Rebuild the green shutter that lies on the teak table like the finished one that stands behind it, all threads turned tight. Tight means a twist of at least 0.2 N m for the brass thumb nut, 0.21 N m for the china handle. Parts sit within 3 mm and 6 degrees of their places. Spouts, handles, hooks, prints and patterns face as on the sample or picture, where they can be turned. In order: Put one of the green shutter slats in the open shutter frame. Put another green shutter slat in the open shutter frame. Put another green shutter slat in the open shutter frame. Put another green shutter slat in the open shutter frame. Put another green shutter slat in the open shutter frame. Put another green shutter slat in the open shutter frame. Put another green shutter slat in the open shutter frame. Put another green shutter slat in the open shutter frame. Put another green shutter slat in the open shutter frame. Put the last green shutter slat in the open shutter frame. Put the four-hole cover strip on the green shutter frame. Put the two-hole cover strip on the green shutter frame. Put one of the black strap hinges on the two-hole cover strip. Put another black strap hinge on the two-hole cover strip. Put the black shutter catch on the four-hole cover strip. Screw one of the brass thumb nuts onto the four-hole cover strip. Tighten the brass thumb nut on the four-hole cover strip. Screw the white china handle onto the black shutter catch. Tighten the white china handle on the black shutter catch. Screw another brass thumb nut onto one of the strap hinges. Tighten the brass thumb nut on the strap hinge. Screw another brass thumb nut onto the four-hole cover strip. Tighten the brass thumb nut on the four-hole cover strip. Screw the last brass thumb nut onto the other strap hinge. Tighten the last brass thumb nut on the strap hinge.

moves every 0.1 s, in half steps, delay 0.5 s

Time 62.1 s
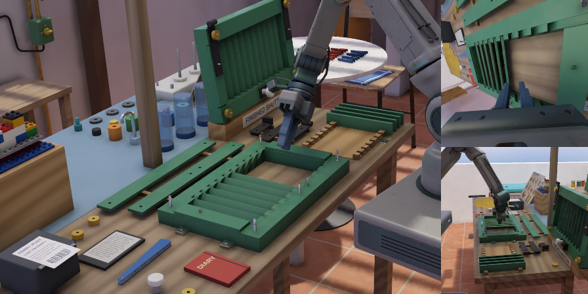C523 R529682669466579449545561565018e573568647

R586502594521500484500e504512517
R585502593521500484500
R589502595523500485500
R589500595523498485500
R586500594523500485500
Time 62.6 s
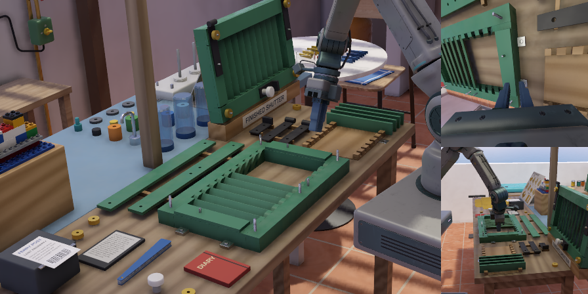C523 R552683694477592467552540576018e578567651

R584500591523500485500
R578500583520500487500
R558498562515500490500
R539500541512500492500e499514513
R518500520
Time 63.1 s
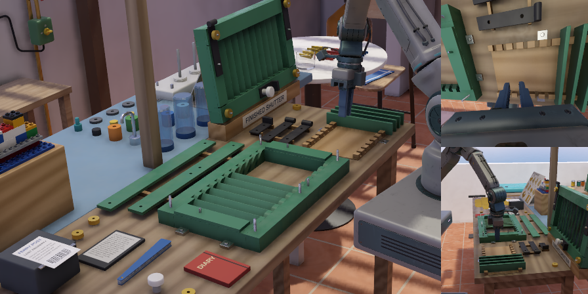C523 R575683718490598485555518582018e581571656

R504500507
hold
hold
hold
hold
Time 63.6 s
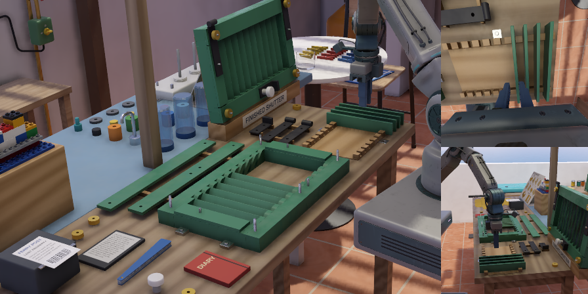C523 R590683735500600499556501583018e584575662

R493516504
R487534509
R483550514499500498500
R484552513
R488548508
R493538504
R497520502
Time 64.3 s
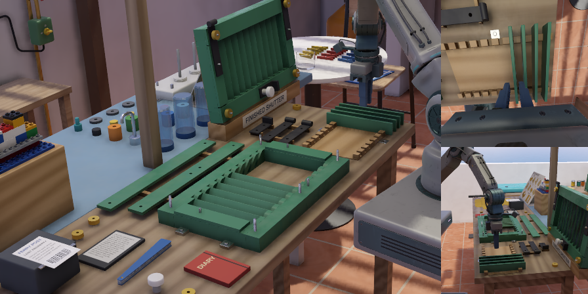C523 R590684736500600500556500583018e583576663

hold
hold
R500498500500500500482
R500500500
hold
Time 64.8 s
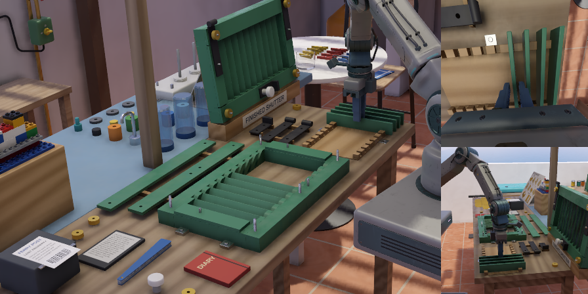C523 R586696738501600499556500583018e581584668

hold
hold
hold
R500478500
R499454498
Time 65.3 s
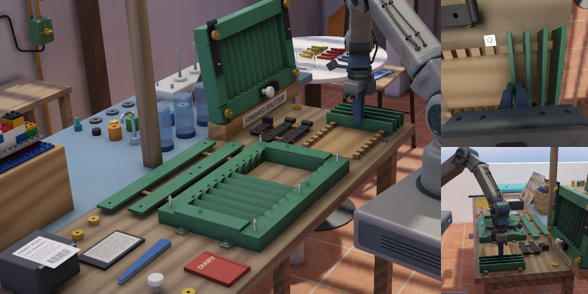C523 R586697738501600499556500583007e581585668

R490422488495500503500
R476410470488500508500
R449428440475500517500e506462472
R423462412463500524500e503480483
R408488397457500529500e504494495
R406494394455500530500e504500502
R406496394454500532500e502504506
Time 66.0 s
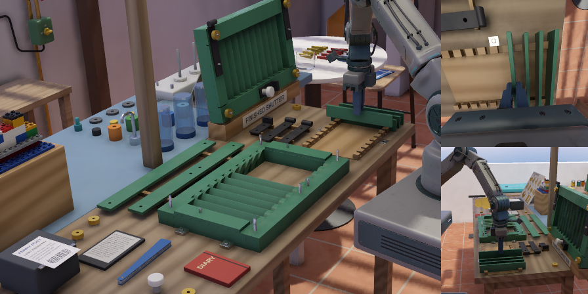C523 R586688737500600498556502583007e582580665

R406498394455500530500
R407502396460500526500
R408502397467500522500
R410504399477500515500
R413508401487500509500
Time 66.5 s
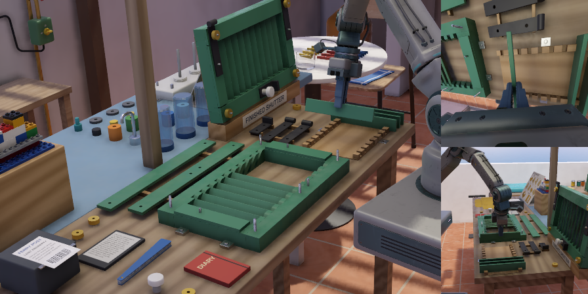C523 R567678716480593469552537577007e583574661

R417514406
R427520414497498499500e461492466
R441530429498496497500e459502477
R454536441498496497500e465512490
R468536459498496497500e473518499
